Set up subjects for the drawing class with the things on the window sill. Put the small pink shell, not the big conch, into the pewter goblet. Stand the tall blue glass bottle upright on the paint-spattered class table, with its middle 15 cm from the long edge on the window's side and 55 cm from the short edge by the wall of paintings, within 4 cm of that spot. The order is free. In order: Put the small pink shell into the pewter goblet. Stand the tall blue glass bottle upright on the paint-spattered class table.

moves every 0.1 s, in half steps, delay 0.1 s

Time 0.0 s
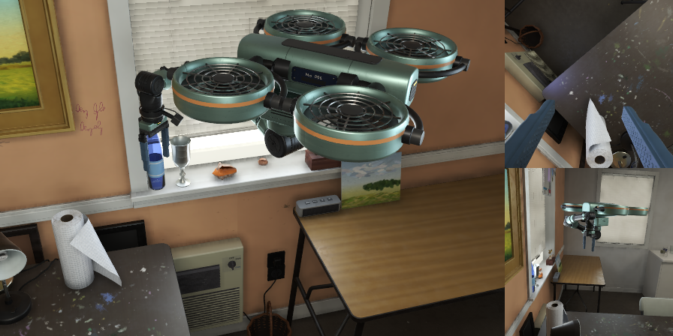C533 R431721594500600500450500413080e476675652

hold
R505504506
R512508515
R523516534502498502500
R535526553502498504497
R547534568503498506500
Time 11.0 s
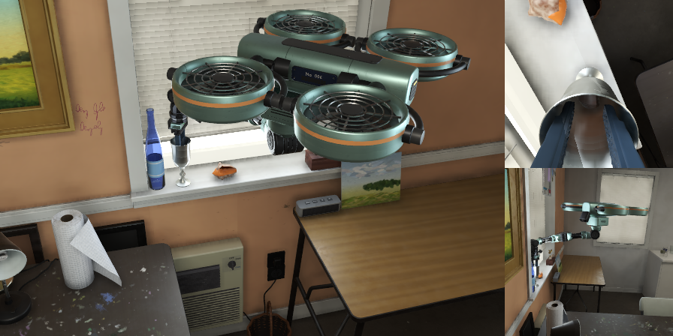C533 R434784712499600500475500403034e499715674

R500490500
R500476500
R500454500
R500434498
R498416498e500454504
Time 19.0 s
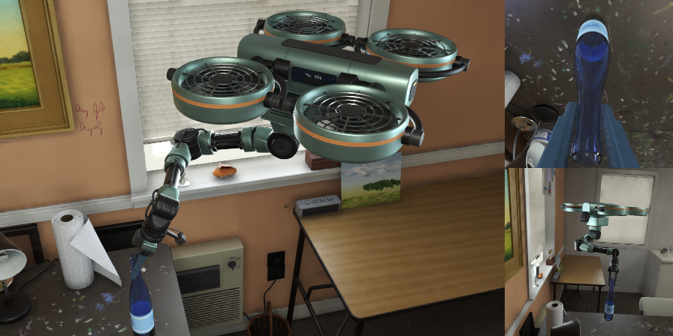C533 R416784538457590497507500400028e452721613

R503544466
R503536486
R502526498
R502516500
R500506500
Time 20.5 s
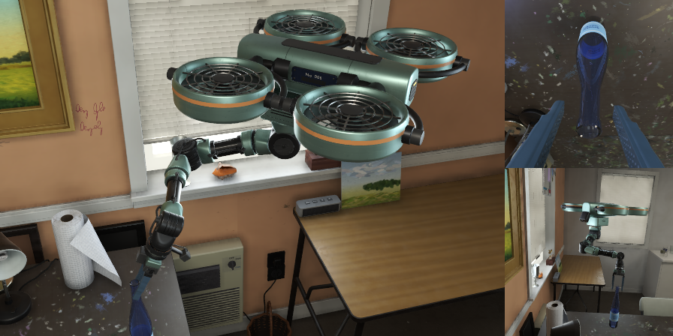C533 R422782532457590497508500400058e452720609

R528422501e492460505
R524436502500500500500
R518454500
R510472501
R504488500
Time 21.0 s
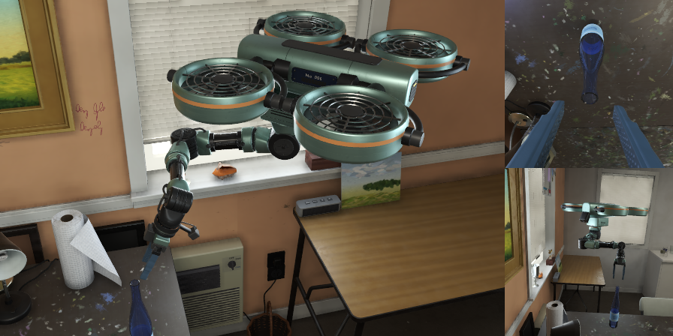C533 R427767533458591496508500400058e451713610

hold
hold
R500500500
hold
hold
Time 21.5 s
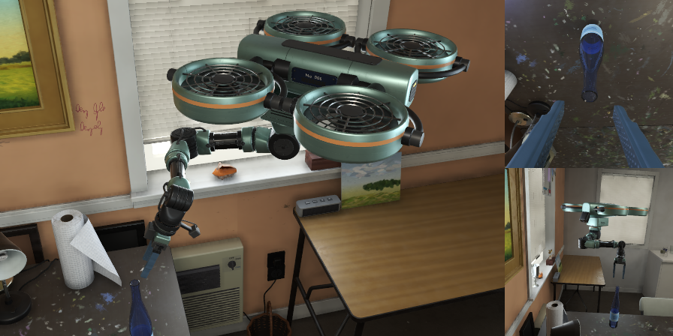C533 R427766533458591496508500400058e451713610

hold
hold
hold
hold
hold
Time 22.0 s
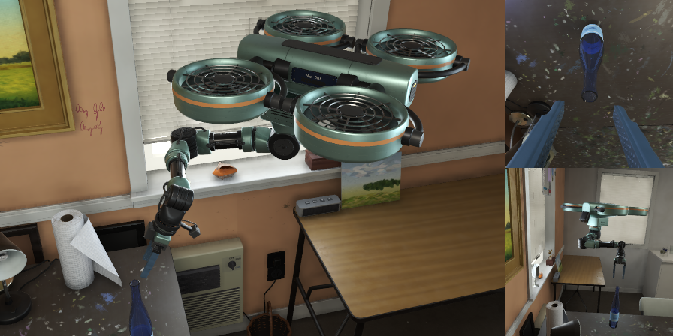C533 R427766533458591496508500400058e451713610

done
